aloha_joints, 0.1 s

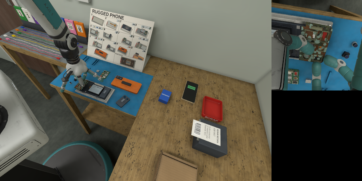R joints -28 33 129 1 18 -39, 402 187 40, 0 0 -100, 40 92 0, 25, tips 0 -21 132, 105 -34 135, 12 16 133, -12 16 132, -102 -33 138. Torso joints 743. Base. Camera 235 -355 604, 47 40 -79, 69 -72 4
[-0.497, 0.573, 2.246, 0.009, 0.323, -0.676, 0.16, 0.000, -0.021, 0.132, 0.105, -0.034, 0.135, 0.012, 0.016, 0.133, -0.012, 0.016, 0.132, -0.102, -0.033, 0.138, 0.743, 0.000, 0.000, 0.000]

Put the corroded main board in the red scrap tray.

[-0.496, 0.573, 2.246, 0.010, 0.323, -0.677, 0.14, 0.000, -0.019, 0.132, 0.102, -0.033, 0.138, 0.011, 0.015, 0.132, -0.012, 0.015, 0.132, -0.101, -0.033, 0.138, 0.743, 0.000, 0.000, 0.000]
